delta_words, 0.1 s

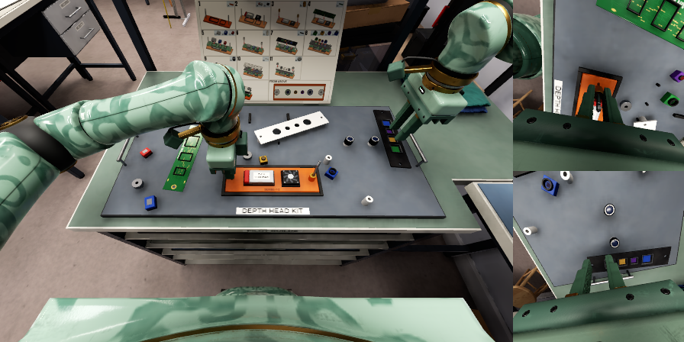R 333 341 324, -1 100 0, 1 0 100, 25. L -62 391 246, 0 100 0, 0 0 100, 15. Base. Head 0 58. Camera 452, 0 85 53, 100 0 0

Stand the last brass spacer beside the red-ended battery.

R right 0 L down 16 tipaway 0 close 15 E500499
